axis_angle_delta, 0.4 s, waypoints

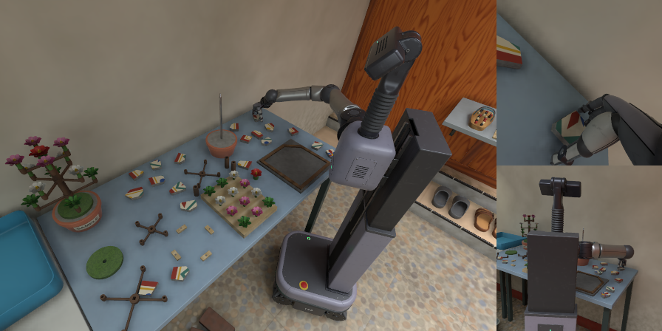R 526 -500 20, 0 0 -100, 76 -65 0, 52, tips 13 -6 104, 13 81 106, 5 37 63, -9 34 56. Base. Camera 282 779 867, 15 -70 -69, -97 -26 5

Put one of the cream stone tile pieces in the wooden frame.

position: 0.0 0.0 -1.4; gripper: 5.2; thumb: 0.0 0.1 0.0; index: 0.0 0.4 -0.1; middle: 0.0 0.0 0.0; ring: 0.0 0.0 0.0
base: 0.0 0.0 0.0
